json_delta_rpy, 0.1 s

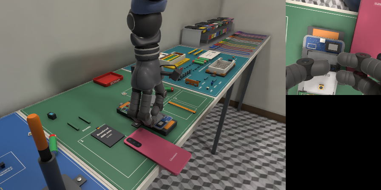R 624 21 32, -8 -6 -100, -55 84 -1, 9, tips 0 -16 159, 15 15 160, -15 15 160. Base. Camera 246 230 349, 79 -38 -49, -43 -90 1

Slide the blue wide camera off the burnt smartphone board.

{"arm": {"position": {"x": 3.1, "y": 1.7, "z": 1.7}, "rotation": {"roll": 0.0, "pitch": 0.0, "yaw": -3.5}, "grip": 0.05}}
